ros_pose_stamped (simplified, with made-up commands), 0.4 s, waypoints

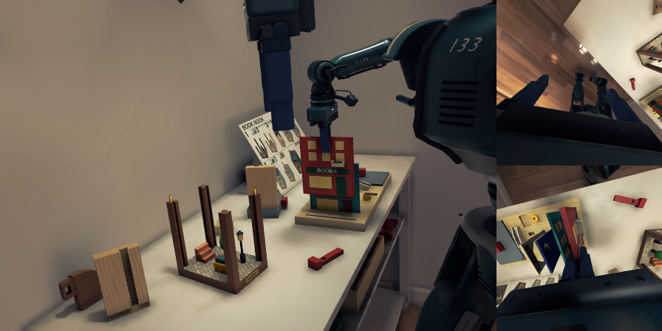R 223 -465 240, -1 0 -100, 49 87 0, 5. L 403 205 470, 0 0 -100, 0 -100 0, 110. Base. Camera 437 653 540, 1 -96 -28, -99 2 -11
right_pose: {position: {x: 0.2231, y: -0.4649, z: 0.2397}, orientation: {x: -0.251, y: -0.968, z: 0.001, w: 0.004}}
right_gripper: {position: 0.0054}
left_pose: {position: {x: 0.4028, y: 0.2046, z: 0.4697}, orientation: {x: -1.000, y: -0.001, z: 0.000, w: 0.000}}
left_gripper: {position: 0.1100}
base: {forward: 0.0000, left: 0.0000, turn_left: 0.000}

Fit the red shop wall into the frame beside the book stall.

right_pose: {position: {x: 0.2381, y: -0.4552, z: 0.3539}, orientation: {x: -0.317, y: -0.948, z: 0.002, w: 0.003}}
right_gripper: {position: 0.0000}
left_pose: {position: {x: 0.4027, y: 0.2047, z: 0.4697}, orientation: {x: -1.000, y: -0.001, z: 0.000, w: 0.000}}
base: {forward: -0.0001, left: 0.0000, turn_left: 0.000}
